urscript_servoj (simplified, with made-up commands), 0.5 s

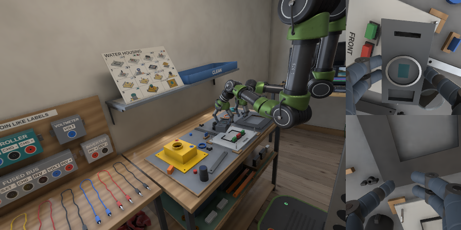R joints -16 -6 105 -18 -63 -151, 483 -140 85, 0 0 -100, -98 17 0, 23, tips 0 -21 145, 12 20 147, -12 20 146. L joints -22 -3 110 -24 -76 -143, 476 104 134, -2 0 -100, 96 26 -1, 55, tips 0 37 145, 12 -36 147, -12 -36 146. Torso joints 728. Base. Camera -70 932 586, 74 -58 -35, -66 -74 -16
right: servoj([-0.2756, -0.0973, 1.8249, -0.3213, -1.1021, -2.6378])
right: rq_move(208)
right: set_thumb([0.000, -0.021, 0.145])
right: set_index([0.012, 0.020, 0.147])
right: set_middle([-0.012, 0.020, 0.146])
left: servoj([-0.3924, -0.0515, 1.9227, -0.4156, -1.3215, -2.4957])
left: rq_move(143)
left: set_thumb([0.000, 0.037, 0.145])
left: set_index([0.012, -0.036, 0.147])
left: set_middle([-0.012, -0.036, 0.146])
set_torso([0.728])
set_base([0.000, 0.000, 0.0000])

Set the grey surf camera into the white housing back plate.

right: servoj([-0.2754, -0.0968, 1.8233, -0.3214, -1.1009, -2.6377])
right: rq_move(207)
right: set_thumb([0.000, -0.020, 0.145])
right: set_index([0.012, 0.019, 0.147])
left: servoj([-0.4700, -0.1422, 1.8805, -0.3189, -1.1283, -2.6276])
left: rq_move(173)
left: set_thumb([0.000, 0.004, 0.134])
left: set_index([0.012, -0.008, 0.140])
left: set_middle([-0.012, -0.009, 0.139])
set_base([0.000, 0.000, -0.0004])
